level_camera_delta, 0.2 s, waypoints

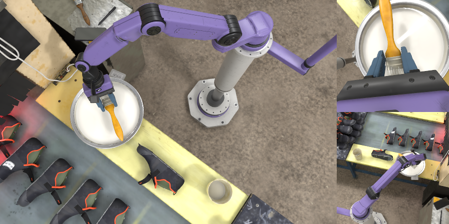R -234 969 257, 17 90 -41, -92 0 -38, 39. Camera 1108, -1 97 23, 100 1 0

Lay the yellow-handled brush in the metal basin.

R476516514500507500495
